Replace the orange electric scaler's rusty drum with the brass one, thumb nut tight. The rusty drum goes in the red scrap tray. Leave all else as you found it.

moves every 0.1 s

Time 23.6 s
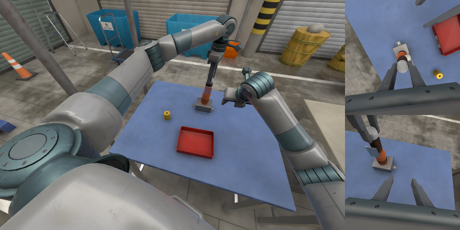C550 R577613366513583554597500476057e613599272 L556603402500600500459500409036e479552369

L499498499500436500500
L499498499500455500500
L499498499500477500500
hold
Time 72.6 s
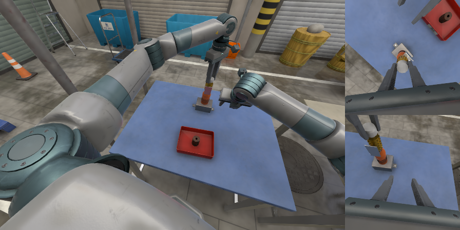C550 R575614365517584552595500469058e624576275 L557602402500600500417500444036e479550370

L500501499500569500500
L500501499500569500500
L500501499500569500500
L500501499500570500500
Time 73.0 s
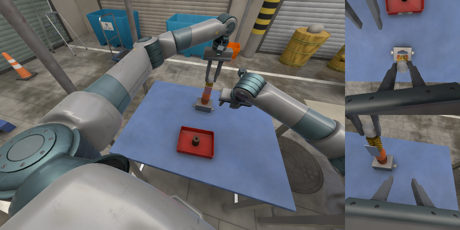C550 R575614365517584552595500469058e624576275 L557602402500600500403500524036e479549370

L500501499500570500500
L500501499500569500500
L500501499500569500500
L500501499500569500500
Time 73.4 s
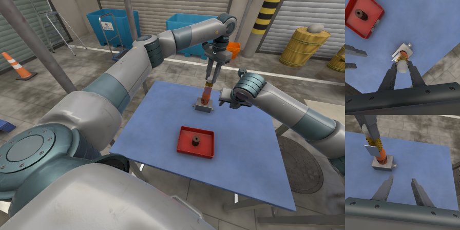C550 R575614365517584552595500469058e624576275 L557602402500600500452500588036e479547370

L500501499500569500500
L500501499500569500500
L500501499500569500500
L500501499500569500500
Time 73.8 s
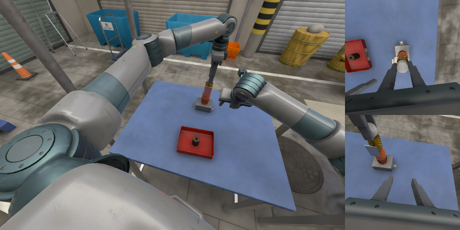C550 R575614365517584552595500469058e624576275 L557602402500600500533500594036e479547370

L500501499500569500500
L500501499500570500500
L500501499500570500500
L500501499500569500500
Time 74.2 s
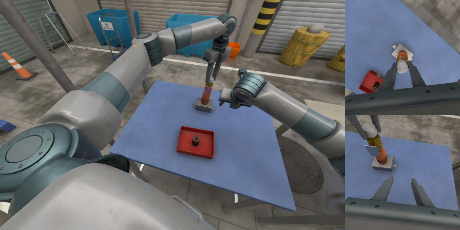C550 R575614365517584552595500469058e624576275 L557602403500600500592500539036e478546370

L500501499500569500500
L500501499500569500500
L500501499500569500500
L500501499500569500500
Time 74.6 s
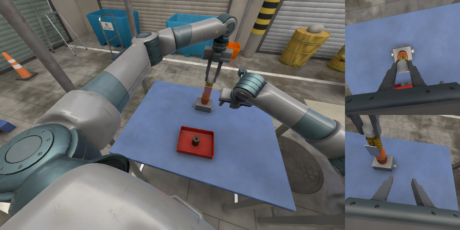C550 R575614365517584552595500469058e624576275 L557602403500600500591500458036e478545370

L500501499500565500500
L500501499500546500500
L500501499500524500500
hold
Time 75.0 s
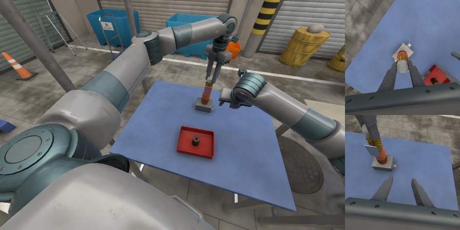C550 R575614365517584552595500469058e624576275 L557602403500600500552500414036e478545370

hold
hold
L500501499500501500516
hold
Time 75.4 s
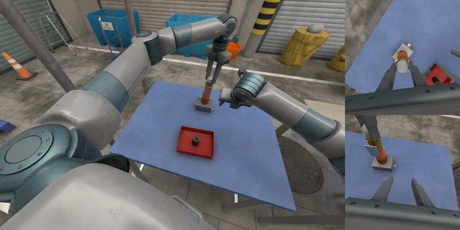C550 R575614365517584552595500469058e624576275 L557603403500600500550500413052e478545370

hold
hold
L499498498500496500500
L499498498500477500500
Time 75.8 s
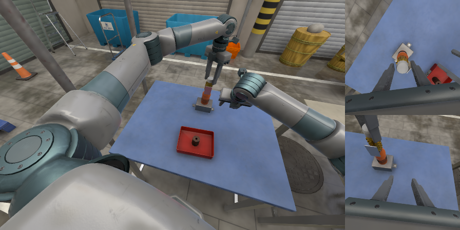C550 R574614365517584552595500469058e624576274 L556603402500600500551500414052e478545370

L500499498500455500500
L500499498500440500500
L500499498500434500500
L500499499500433500500
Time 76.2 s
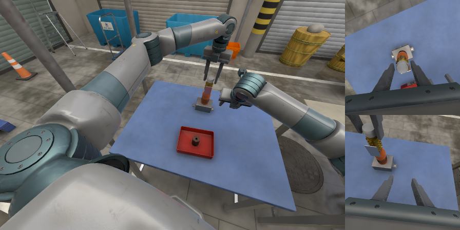C550 R575614365517584552595500469058e624576274 L556603402500600500591500459052e478545370

L500499499500432500500
L500499499500432500500
L500499498500432500500
L499499498500433500500
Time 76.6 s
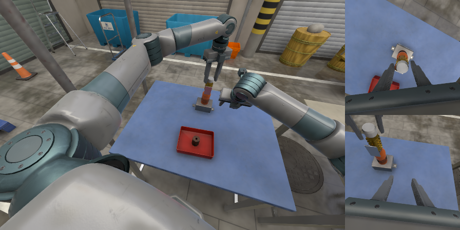C550 R575614365517584552595500469058e624576274 L557603402500600500592500540052e478546370

L499498498501433500500
L500498499501433500500
L500498499500432500500
L500499499500432500500
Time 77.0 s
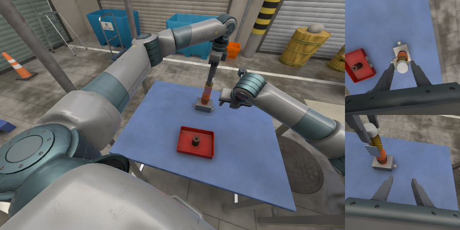C550 R575614365517584552595500469058e624576274 L556603402500600500534500594052e478546370

L500499498500432500500
L500499498500433500500
L500498498500433500500
L500499499500432500500
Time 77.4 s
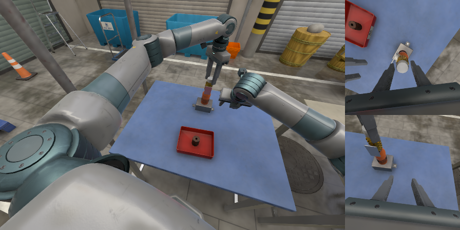C550 R575614365517584552595500469058e624576274 L556603402500600500454500589052e478547370

L500499499500432500500
L500499499500432500500
L499498498500433500500
L499499498500433500500
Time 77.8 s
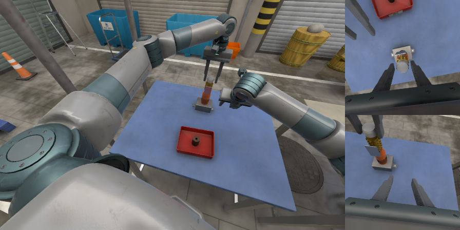C550 R575614365517584552595500469058e624576274 L557603402500600500404500526052e479548370

L499499498501432500500e504508499
L500499499500432500500
L500499498500432500500
L500498499500433500500
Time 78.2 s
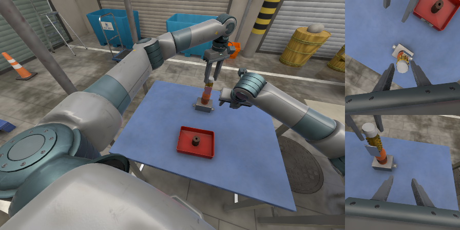C550 R575614365517584552595500469058e624576274 L556603402500600500415500447052e479550370

L500499498500433500500
L500499498500433500500
L500499498500436500500
L500499499500455500500
